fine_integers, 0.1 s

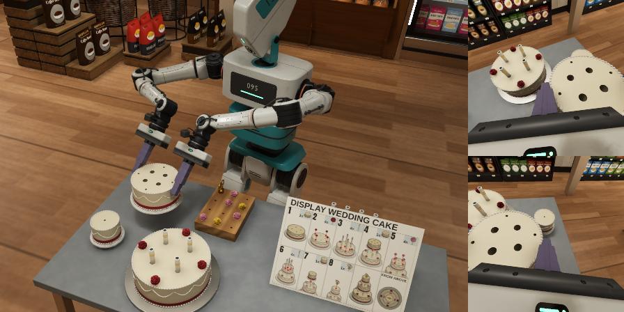R 579 -216 995, 68 -3 -73, -5 -100 -1, 0. L 586 -27 996, 69 -2 -72, -1 -100 1, 0. Base. Camera 1443 743 1979, -69 -43 -59, -55 83 4
57889,-21648,99532,29092,-802,11479,0,58611,-2740,99582,29035,-131,11636,0,0,0,0

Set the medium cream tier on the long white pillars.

60693,-18517,102211,29271,-565,11769,0,61380,-1436,102266,28787,-321,11613,0,-28,-2,2
